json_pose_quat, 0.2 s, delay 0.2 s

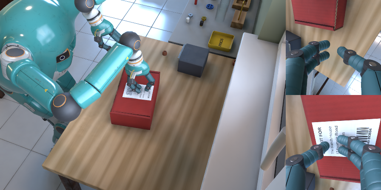R 551 -98 99, 18 3 -98, -97 -14 -18, 14, tips 0 -16 145, 12 15 147, -12 16 147. L 393 12 158, 42 8 -91, -89 -18 -42, 13, tips 0 16 145, 12 -14 147, -12 -14 147. Base. Camera 814 -813 1000, -22 59 -78, 94 34 0
{"right": {"position": [0.551, -0.098, 0.099], "rotation": [0.072, -0.754, 0.651, -0.059], "gripper": 0.014, "thumb": [0.000, -0.016, 0.145], "index": [0.012, 0.015, 0.147], "middle": [-0.012, 0.016, 0.147]}, "left": {"position": [0.393, 0.012, 0.158], "rotation": [0.166, -0.757, 0.617, -0.140], "gripper": 0.013, "thumb": [0.000, 0.016, 0.145], "index": [0.012, -0.014, 0.147], "middle": [-0.012, -0.014, 0.147]}, "base": [0.000, 0.000, 0.000]}

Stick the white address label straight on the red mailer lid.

{"right": {"position": [0.510, -0.111, 0.094], "rotation": [0.068, -0.755, 0.650, -0.057], "gripper": 0.021, "thumb": [0.000, -0.016, 0.146], "index": [0.012, 0.023, 0.150], "middle": [-0.012, 0.021, 0.149]}}
